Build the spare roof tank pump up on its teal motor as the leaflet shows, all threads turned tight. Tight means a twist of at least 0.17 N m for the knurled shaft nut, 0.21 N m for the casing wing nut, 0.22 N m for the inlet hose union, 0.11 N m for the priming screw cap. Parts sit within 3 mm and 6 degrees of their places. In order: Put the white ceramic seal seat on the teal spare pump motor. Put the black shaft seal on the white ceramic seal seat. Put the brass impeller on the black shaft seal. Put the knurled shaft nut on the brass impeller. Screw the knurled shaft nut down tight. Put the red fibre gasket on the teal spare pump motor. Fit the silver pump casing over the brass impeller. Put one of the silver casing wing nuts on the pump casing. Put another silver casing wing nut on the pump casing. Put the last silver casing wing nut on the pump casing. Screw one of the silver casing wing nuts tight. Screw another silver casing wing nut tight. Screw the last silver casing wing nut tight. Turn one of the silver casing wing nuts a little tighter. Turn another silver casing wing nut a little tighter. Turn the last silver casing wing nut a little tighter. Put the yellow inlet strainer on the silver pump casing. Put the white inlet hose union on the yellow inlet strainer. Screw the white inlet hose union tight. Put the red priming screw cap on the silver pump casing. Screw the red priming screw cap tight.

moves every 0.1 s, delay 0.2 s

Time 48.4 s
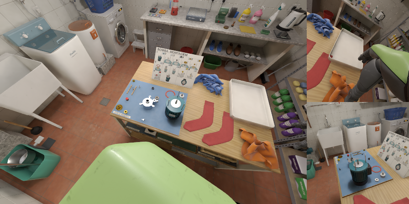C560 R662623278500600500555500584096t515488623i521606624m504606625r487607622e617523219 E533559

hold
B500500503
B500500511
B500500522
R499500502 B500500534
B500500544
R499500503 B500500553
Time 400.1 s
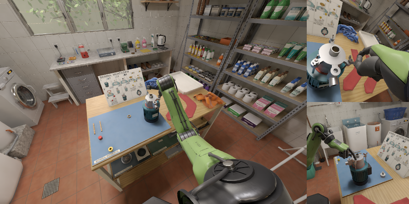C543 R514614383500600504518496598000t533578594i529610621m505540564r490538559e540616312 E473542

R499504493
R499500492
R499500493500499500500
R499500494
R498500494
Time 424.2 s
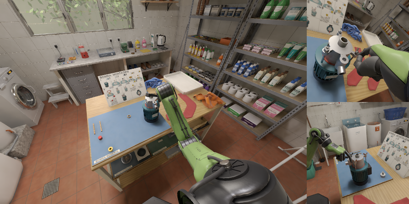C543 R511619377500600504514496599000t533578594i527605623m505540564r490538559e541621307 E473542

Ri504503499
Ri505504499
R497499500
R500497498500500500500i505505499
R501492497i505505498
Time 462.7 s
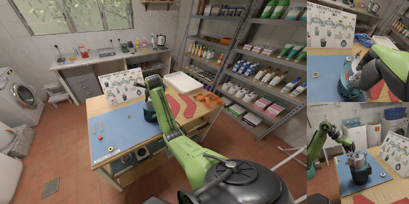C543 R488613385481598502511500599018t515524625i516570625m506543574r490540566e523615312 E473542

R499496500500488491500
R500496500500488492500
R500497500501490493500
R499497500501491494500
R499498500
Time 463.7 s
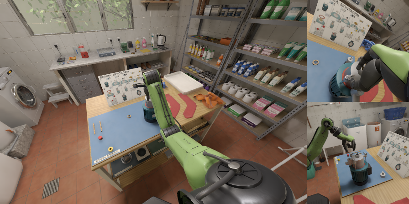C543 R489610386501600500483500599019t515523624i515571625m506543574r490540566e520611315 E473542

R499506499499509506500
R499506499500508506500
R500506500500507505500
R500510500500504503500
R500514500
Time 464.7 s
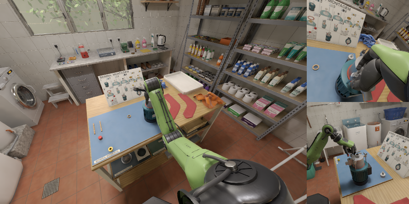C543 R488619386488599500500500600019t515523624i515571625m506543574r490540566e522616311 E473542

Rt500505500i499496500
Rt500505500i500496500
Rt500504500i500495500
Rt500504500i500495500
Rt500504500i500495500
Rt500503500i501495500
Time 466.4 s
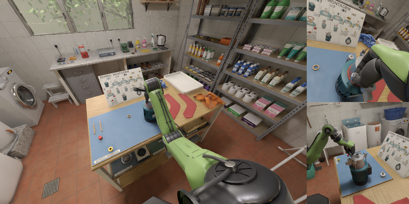C543 R488619385487599500501500600002t515534624i516558625m506544570r490540562e522617311 E473542

R502500499502513510500t504514495i502486495m500500497
R503500499502513511500t505516494i502485494m500500497r500501497
R503501498502513511500m500500497
R503501498503510510500t507517494i502483493
R503500498503508508500t509517495i502484494m500501498r500501499
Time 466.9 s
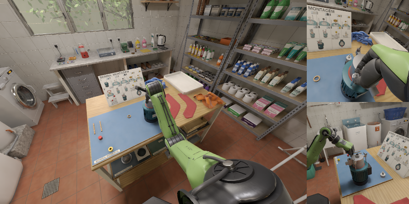C543 R488619385469595508525500597001t511535623i517558625m507544565r490541557e525620308 E473542

R504501499502507507500
R504501498502507508500
R503501498503508509500t511517495r500501500
R503501498504507509500
R504501498505507509500
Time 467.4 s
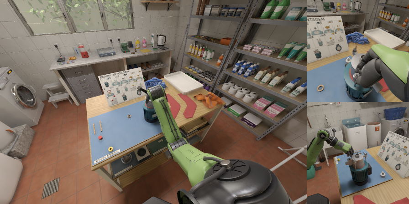C543 R488619385457589518538500592001t510536623i517559625m507545563r490542556e529623304 E473542

R504502498505507509500
R503501498503505506500t512517494i502482493
R503501499
R503501500500501501500
hold
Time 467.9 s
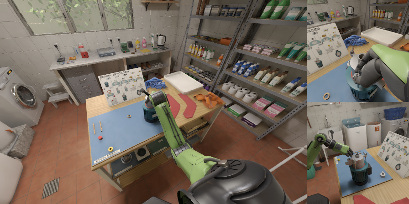C543 R488619385448581527546500589001t511536623i518559625m507545563r490543556e532626299 E473542

Rt510513496i501486495
Rt504504499i500495499
Rt500499500i500501500
Rt500498500i499502500
Rt500497500i499503499
Rt501496500i500503499
Rt503488500i499511499m500499505r500498504
Rt504488501i498512500m500498507r500497506
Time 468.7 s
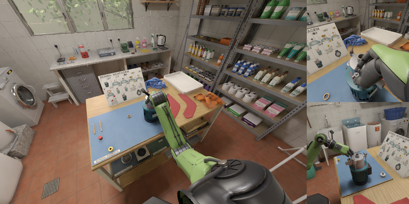C543 R488619385447580528547500588005t511533623i518562626m507545563r490543556e533627299 E473542

Rt503492501i498511500m500498508r500498507
Ri497507500m500500506r500500506
Ri497504500r500500504
Ri497502500m500501502
R500501500
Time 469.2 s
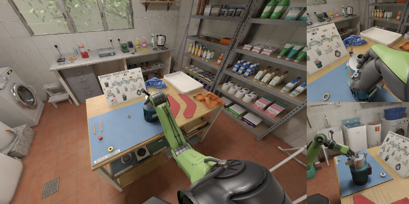C543 R488619385447580528547500588023t515521624i516575625m507543572r490540564e533627299 E473542

Ri498500501m500500501
Ri499499501
R500500500t500502500i500498501
R500491500499500499500t500504499i501496499
R499483500498499498500t501510498i502490498m500500498r500500498
R498484501497497495500t501500500i501497500m500500501r500500501
R498492501496495492500t500497501r500500501
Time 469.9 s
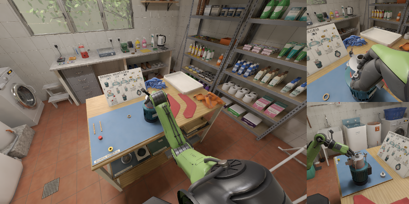C543 R488618385448581528547500588021t515523624i514574626m507543574r490540566e533626300 E473542

R499496502496493490500
R499497502495491489500
R499497502495490488500
R498497501496489488500
R498497501496488488500
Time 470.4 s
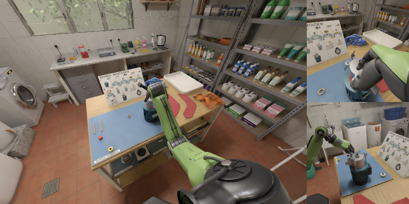C543 R488613385458589517538500593019t515523625i515571626m507543575r490540566e528621307 E473542

R499497501497488489500
R499498502498488489500
R499498501498488490500
R499497501499487490500
R499497501500487490500
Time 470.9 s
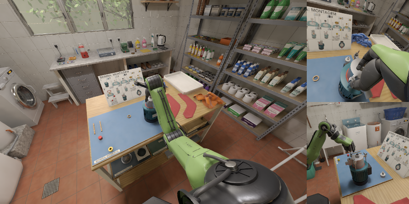C543 R488612385477597504517500599019t515523625i515571626m507543575r490540566e523615312 E473542

R499497500500487490500
R499498500500487491500
R499499500501488492500
R499498500501490493500
R499498500500494496500
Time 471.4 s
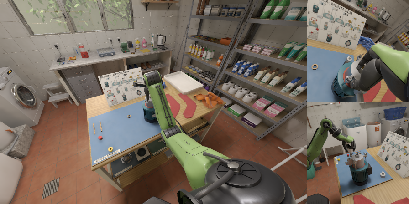C543 R489611386495600499492500600019t515523625i515571626m507543575r490540566e521612315 E473542

R499499500500498499500
hold
hold
R500492506500501500500
R500483514
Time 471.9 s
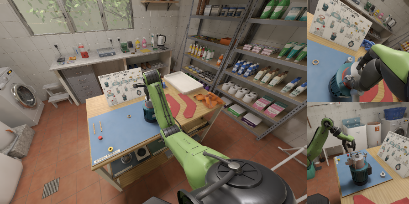C543 R489610386501600500482500598019t515523625i515571626m507543575r490540566e520611315 E473542

R500481529500502500500
R499487542500503501500
R500498547
R500510545501502501500
R501517533
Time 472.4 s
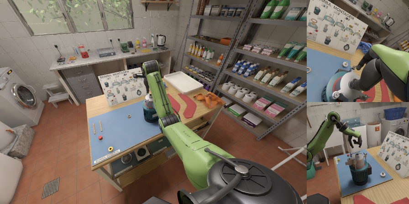C543 R488604400500600499486501599019t515523625i515571626m507543575r490540566e517601323 E473542

R501517519
R501511508
hold
hold
R500500499500500500500
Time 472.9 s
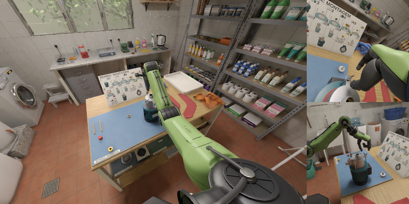C543 R488610412500600500487500599019t515523625i515571626m507543575r490540566e517593327 E473542

R499501500500501501500
R498507500500504503500
R497513499499507505500
R498516499499506504500
R499516500
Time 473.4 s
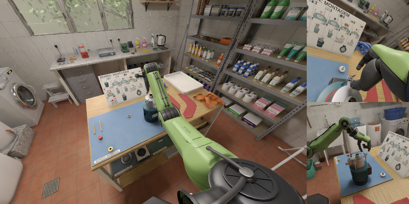C543 R488613412497600500491500600019t515523625i515571626m507543575r490540566e517594326 E473542

R500513500
R500508500
hold
hold
Rt500505500i500495500
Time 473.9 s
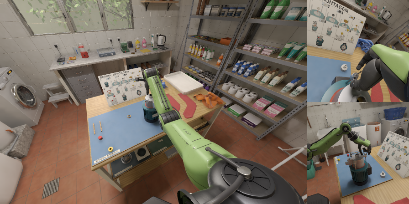C543 R487619412494600500495500600019t515523625i515571626m507543575r490540566e518598325 E473542

Rt500506500i500494500
Rt500506500i500494500
Rt500506500i500493500
Rt500505500i501493500
Rt500505500i501493500
Rt500506500i501493500
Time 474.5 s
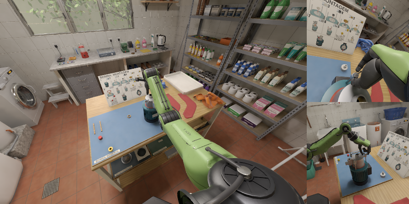C543 R487619412494600499495500600010t515529625i515564626m507543575r490540566e518598325 E473542

Rt500505498i500495498m499500499
Rt502511496i502488495m500500497r500500498
Rt503516494i503483493r500500497
R500500499500501501500i503484494m500500497r500500497
R500500499500505504500m500500497r500500497
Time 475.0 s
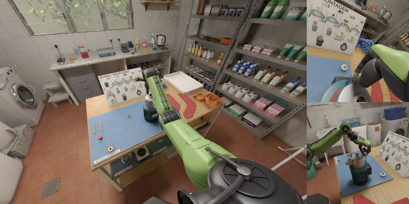C543 R487619412494600499495500600003t514533624i516558626m506543574r490540566e518598325 E473542

R501500499500510507500m500500497r500500497
R501500499501513509500t503516495i503483493m500500497r500500497
R501500499501513510500t504517494i503482492m500500497r500500497
R501500499501513510500i502481492m500500497r500501497
R501501499502513510500m500500497r500501497
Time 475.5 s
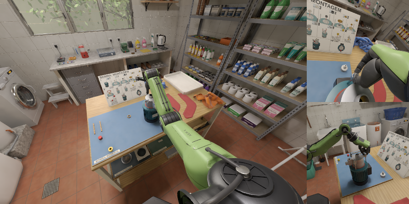C543 R488619412485599501507500600001t513535624i517558626m507543569r490540561e519600324 E473542

R501501499503513511500
R502501498503513511500t509516495i502482493m500501497r500501498
R503502498503511510500
R503502498503509508500t514515496r500501499
R504503498503507507500
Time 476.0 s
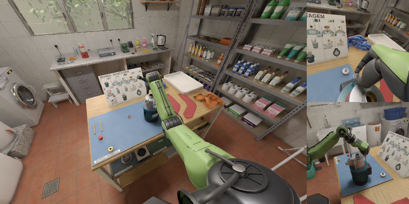C543 R487619412468594510531500595000t508536623i517558626m507544565r490541557e522605321 E473542

R504503498503507507500t516515495r500501500
Rt517515495i502481492
hold
hold
R500500500500500500500
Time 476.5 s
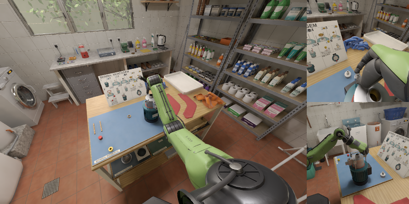C543 R487618412459589519541500591000t506538622i517558626m507545563r490543556e524608318 E473542

hold
hold
R502500499
R499499499500500500500
hold
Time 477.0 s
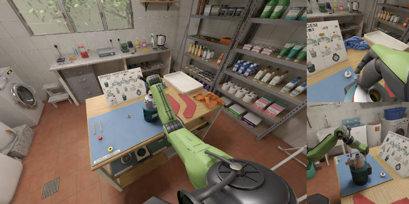C543 R486618412459589518540500592000t506537622i516558625m507545563r490543556e523608318 E473542

hold
hold
Rt513511498i502487496
Rt504503500i500496499
Rt500499500i500501500
R500500500t501497500i500501499
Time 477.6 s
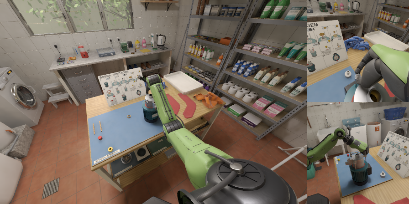C543 R486618412459590517539500592000t505537622i516558625m507545563r490543556e522608319 E473542

Rt502495500i500502499
Rt503494501i499504500m500500501
Rt508484503i499513500m500498504r500498505
R501500500t512482503i499515500m500499507r500499505
Rt514484502i499512499m500500505r500499505
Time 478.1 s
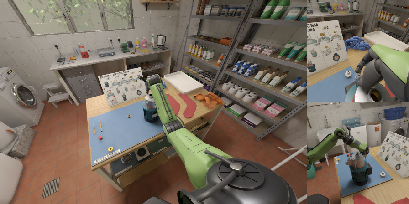C543 R486618412459589518540500592003t503535621i516561625m507545563r490543556e523608319 E473542

Rt507495501i500502500m500500506r500499505
Rt501502500i500497500m500500505r500499505
Rt498505500
hold
hold
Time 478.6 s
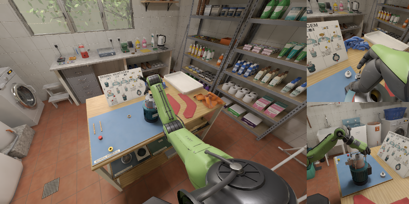C543 R487618412459589518540500592025t517518624i515574625m507543572r490541564e523608319 E473542

R501498500t500500501i500500501
R503491499500502501500t500502500i500498500
R504484499t501509498i501491498m500500498r500500498
R502487499499498497500t500501500i500499500m500500501r500499500
R500494501498494493500
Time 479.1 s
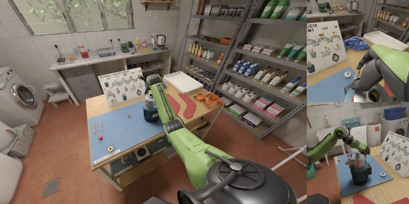C543 R487617412459589519541500591021t515522625i515572626m507543574r490541566e523608319 E473542

R498498501496492491500r500500501
R498497502496490490500i500501500
R499496501497489490500
R500497501498488490500
R500497501498488490500
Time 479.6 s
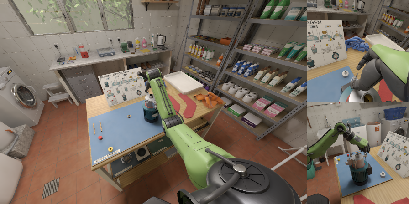C543 R488613412468594510531500595019t515523625i515571626m507543575r490540566e521602322 E473542

R499497501498488490500
R499497501499488491500
R499497501499488491500
R499497500500487491500
R499497500500487491500
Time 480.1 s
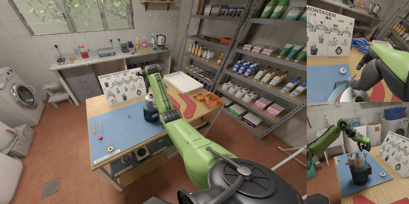C543 R488612412485599502509500600019t515523625i515571625m507543575r490540566e519597325 E473542

R499498500500489492500
R499498500501491494500
R499499500501495497500
hold
hold
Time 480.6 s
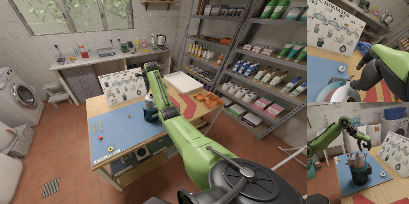C543 R488610412500600500488500599019t515523625i515571625m507543575r490540566e517594327 E473542

hold
hold
hold
R501500499
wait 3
B500500503
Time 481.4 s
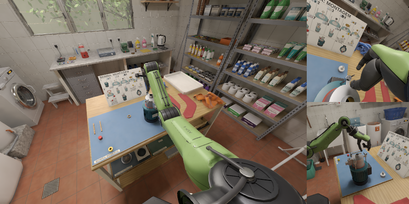C543 R489610412500600500487500599019t515523625i515571625m507543575r490540566e517594327 E473542

B500500515
B500500532
R497499500 B500500548
R496500500 B500500559
B500500567
B500500569
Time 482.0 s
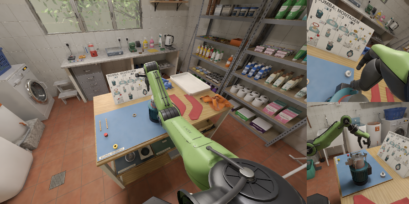C543 R488610412500600500487500599019t515523625i515571625m507543575r490540566e516594327 E473542

B500500567
B500500560
B500500550
B500500536
R501499500 B500500520
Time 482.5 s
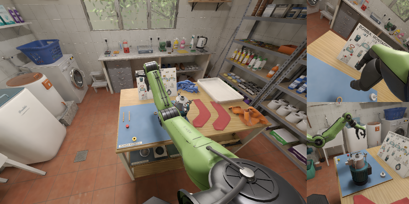C543 R488610412500600500487500599019t515523625i515571625m507543575r490540566e517594327 E473542

R502499500
R502499500500500500500
hold
hold
hold
